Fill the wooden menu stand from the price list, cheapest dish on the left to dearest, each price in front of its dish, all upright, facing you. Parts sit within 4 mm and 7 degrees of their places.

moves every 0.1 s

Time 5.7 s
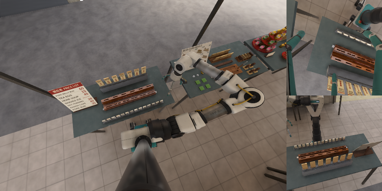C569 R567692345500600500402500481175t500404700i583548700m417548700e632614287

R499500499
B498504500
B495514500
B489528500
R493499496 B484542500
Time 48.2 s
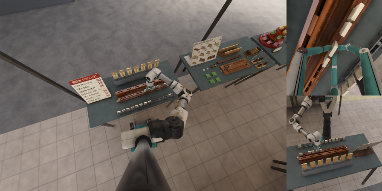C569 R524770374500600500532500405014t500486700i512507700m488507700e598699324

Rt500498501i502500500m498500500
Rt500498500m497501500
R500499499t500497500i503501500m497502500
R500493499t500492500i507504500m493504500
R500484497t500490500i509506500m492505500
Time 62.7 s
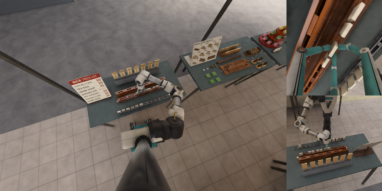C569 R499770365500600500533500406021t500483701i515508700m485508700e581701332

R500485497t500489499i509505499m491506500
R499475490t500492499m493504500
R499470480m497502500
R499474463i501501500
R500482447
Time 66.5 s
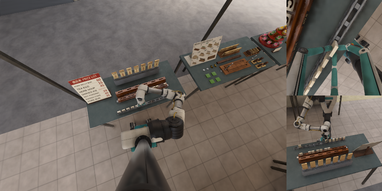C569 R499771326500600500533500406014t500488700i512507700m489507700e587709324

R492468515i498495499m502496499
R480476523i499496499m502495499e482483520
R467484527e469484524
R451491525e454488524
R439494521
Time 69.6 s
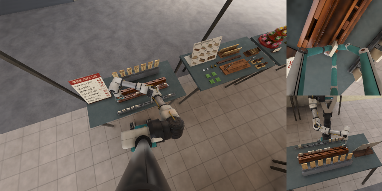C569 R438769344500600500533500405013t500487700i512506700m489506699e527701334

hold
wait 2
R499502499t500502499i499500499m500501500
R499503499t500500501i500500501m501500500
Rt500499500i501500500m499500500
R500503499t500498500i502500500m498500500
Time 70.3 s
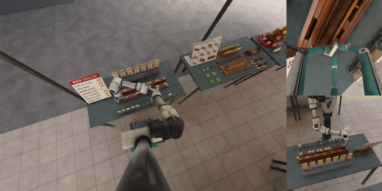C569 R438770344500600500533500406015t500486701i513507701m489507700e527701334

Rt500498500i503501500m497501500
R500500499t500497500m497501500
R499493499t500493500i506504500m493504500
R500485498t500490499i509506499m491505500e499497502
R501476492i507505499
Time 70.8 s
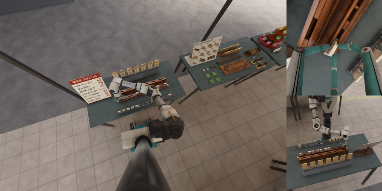C569 R438769344500600500533500406031t500477700i520511700m481511700e527701334

R504471483
R509474467m499501500
R514482452e511501503
R518492440e513502503
R520501435e512499504
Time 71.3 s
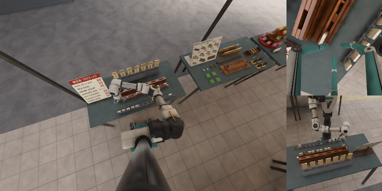C569 R442760332499600501533501406040t500473700i523513700m477513700e531701335

R520510434e510500503
R518519438e508506498
R515529451499501499500
R510536466
R505536481
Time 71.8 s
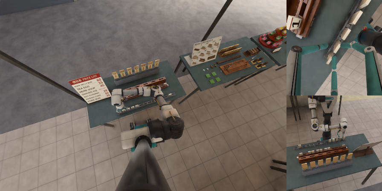C569 R448767311500600501532501405040t500473700i523513700m477513700e534704334

R502532490
R500521496
hold
hold
R499502499
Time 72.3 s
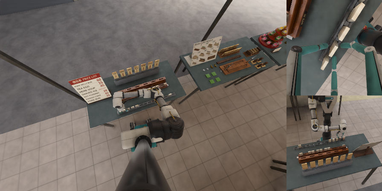C569 R449775309500600500532500405040t500473700i523513700m477513700e535707332

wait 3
Rt500502501i498499501m502499501
hold
Rt500502501i498499501m502499501
Rt500504500i497498500m504498500
Rt500504500i496498500
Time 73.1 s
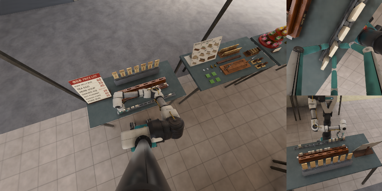C569 R449775309500600500532500405034t500476701i521512701m480512701e535707332

Rt500504499i496498499m504498499
Rt500504499i496498499m504498499
Rt500504499i496498499m504498499
Rt500503500i497498500m503498500
Rt500503500i497498500m503498500
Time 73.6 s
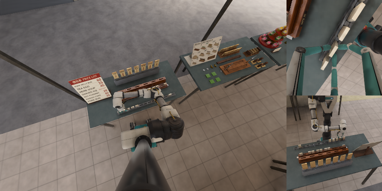C569 R449775309500600500532500405021t500483700i515509700m486508700e535707332

Rt500503500i497498500m503498500
Rt500504500
Rt500504500
Rt500504500
Rt500504499i498498500
Ri497497499m501498499
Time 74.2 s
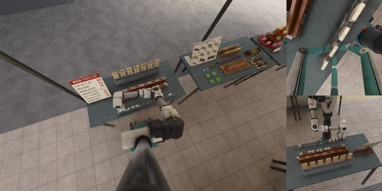C569 R449775309500600500532500405014t500487700i512508700m488508700e535707332

Rm501497499
R500502499i497496498m501496499
Rm501496499
Ri498496499m502496499
hold
hold
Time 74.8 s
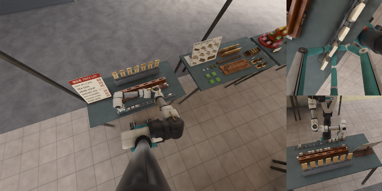C569 R449775309500600500532500405013t500487700i511507699m488506699e535707332

R499489499
R500477502
R501464512
R504459526
R507461542
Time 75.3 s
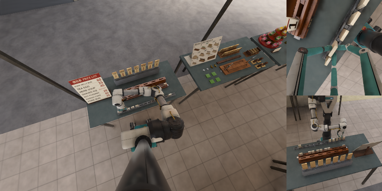C569 R450765313500600500532500405013t500487700i511506699m488506699e535703335

R508467555
R506480564
R501492568
R495506564
R491516556
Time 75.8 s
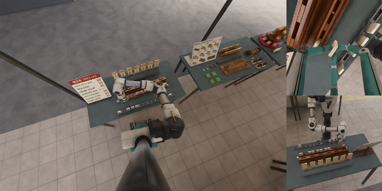C569 R451759337500600499532499405013t500487700i511506699m488506699e540695340

R489519543
R490517531
R493512519
hold
hold
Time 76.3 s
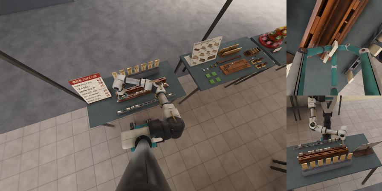C569 R448764348500600500532500405013t500487700i511506699m488506699e537694340

hold
hold
R499503499501499500500
R499505500
R499508500
R499511499500499500500
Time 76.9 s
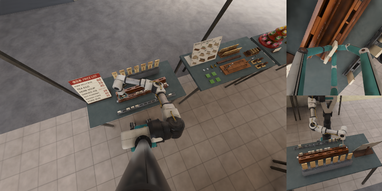C569 R448765348500600500533500406013t500487700i511506699m488506699e537694340

R499513498
R499513497
R499510497
hold
hold
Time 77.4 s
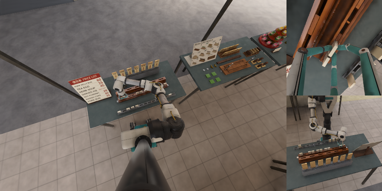C569 R448769348500600500534500406013t500487700i511506699m488506699e537696339

hold
hold
R500502499t500502499i500501500m500501500
R500503499t500501500i499500500m500500501
Rt500499500i501500500m499500500
R499503499t500498500i502500500m498500500
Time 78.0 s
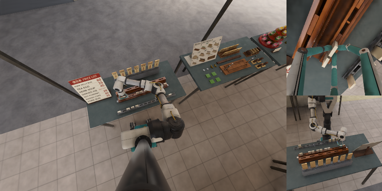C569 R448770348500600500534500406015t500485700i512507700m488507700e537696339

Rt500497500i503501500
R499500499t500497500i503501500m497501500
R499492499t500492500i507504500m493504500
R499482497t500490500i509505500m491506500
R497473488
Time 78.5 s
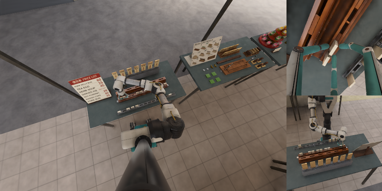C569 R448767347500600500534500406036t500475700i521512700m479512700e537695339

R493469475
R488475456e488500498
R483484441
R481495430
R480502426500501500500
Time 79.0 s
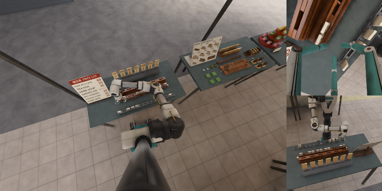C569 R443759329500600501534501406040t500473700i523513700m477513700e532695339

R480509425
R480515428
R484526440
R488535456
R493538474
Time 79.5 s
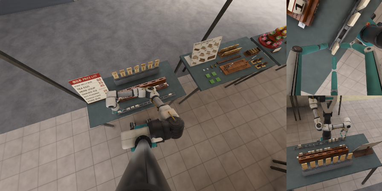C569 R437767307500600501533501406040t500473700i523513700m477513700e523702332

R496534487
R498524494
R499514497
hold
hold
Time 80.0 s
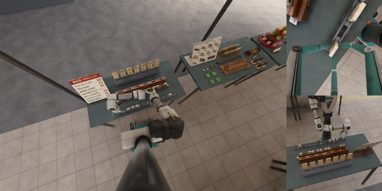C569 R436775304500600500533500406040t500473700i523513700m477513700e522706329

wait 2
Rt500502501i497499501m502499501
Rt500503501i498499501
Rt500504500i497499500m503499500
Rt500505500i496498500m504498500
Rt500505499i496498500
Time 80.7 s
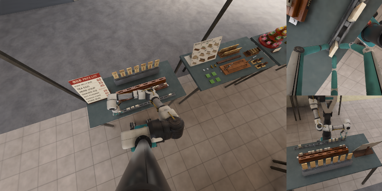C569 R436775304500600500533500406033t500478701i520512700m480512700e522706329

Rt500505499i497498500m503498500
Rt500505499i496497499m504497499
Ri496497499m504497499
Rt500504500m504498500
Rt500504500i497498500m503498500
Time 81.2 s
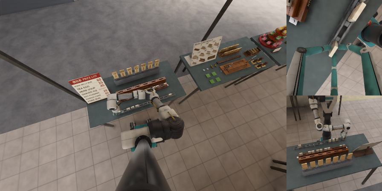C569 R436775304500600500533500406018t500485700i514508700m486508700e522706329

Rt500504500m503499500
Rt500505499i498499500
Rt500506498i497498499m503498499
Rt500506498i496497499m503496498
R499499499t500506498i496496498m503495498
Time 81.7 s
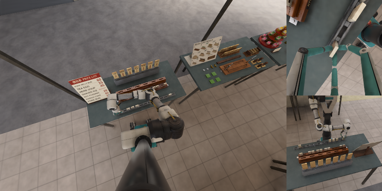C569 R436775304500600500533500406014t500489700i512508700m488508700e522706329

R499487499i496495498m503494498
R499475501i497495498
R496468509i498495499m502495499
R495469519
R505478531500501499500
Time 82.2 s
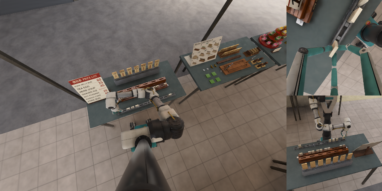C569 R436767307499600500533501406014t500488700i512507700m488507700e521702331

R520487538
R540494541e545495517
R555497541500500500500
R565498539
R569498537
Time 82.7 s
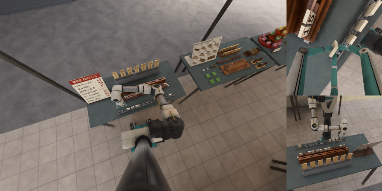C569 R448763320500600500532500405014t500488700i512507700m488507700e538700337

R571498535
R571498534
R571497534
R571497534
R571498534
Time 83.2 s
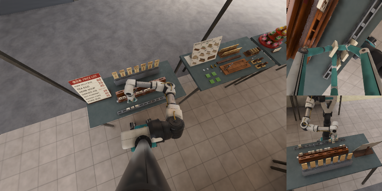C569 R477762335500600500532500405014t500488700i512507700m488507700e566696339

R571498534
R571498535
R571498535
R571498534
R571497534
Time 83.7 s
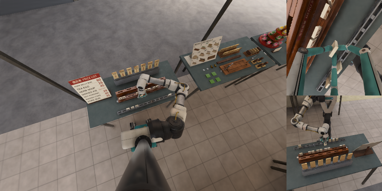C569 R504761349500600500532500405014t500488700i512507700m488507700e592689333

R571497534
R571497534
R571498534
R571498535
R571498534
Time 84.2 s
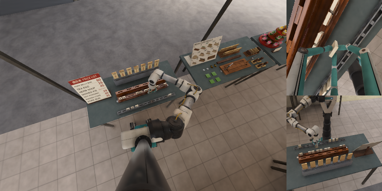C569 R531760362500600500532500405014t500488700i512507700m488507700e611682323

R571497535
R570498536
R568500537
R558505540
R546509541
